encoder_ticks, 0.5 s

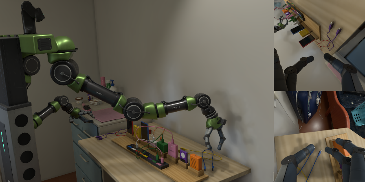R joints 40 51 49 -8 -69 148, 568 -738 138, -36 -30 -88, -91 31 27, 41, tips 0 -22 146, 12 51 146, -12 21 146. L joints 7 -25 136 12 -74 -80, 438 135 127, 58 -70 -41, 25 63 -73, 66, tips 0 20 145, 12 -104 128, -12 -21 146. Torso joints 558. Base. Camera -608 -1476 748, 66 72 -23, 73 -68 -5
2507,2626,2609,1960,1265,3727,41,0,-22,146,12,51,146,-12,21,146,2131,1765,3592,2189,1201,1138,66,0,20,145,12,-104,128,-12,-21,146,558,0,0,2048

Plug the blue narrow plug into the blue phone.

2529,2594,2587,2053,1361,3804,41,0,-22,146,12,51,146,-12,21,146,2131,1765,3592,2189,1201,1138,66,0,20,145,12,-103,128,-12,-22,146,558,0,0,2048
